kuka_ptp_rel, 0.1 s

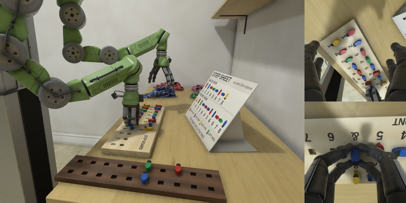R joints -33 -19 47 83 122 145 75, 376 -3 55, -1 0 -100, 17 99 -1, 4, tips 19 -9 146, 18 10 146, -18 11 147, -18 -11 146. L joints 15 -4 78 41 115 154 -123, 520 312 188, 0 0 -100, 73 -68 0, 126, tips 18 74 147, 18 -74 147, -18 -74 147, -18 74 147. Torso joints 715. Base. Camera 457 -802 379, 1 96 -27, 100 -1 1

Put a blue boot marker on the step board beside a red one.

R: PTP_REL {A1 -0.03, A2 0.17, A3 -0.58, A4 0.14, A5 0.45, A6 -0.58, A7 0.48}
R: GRIP(0.0)
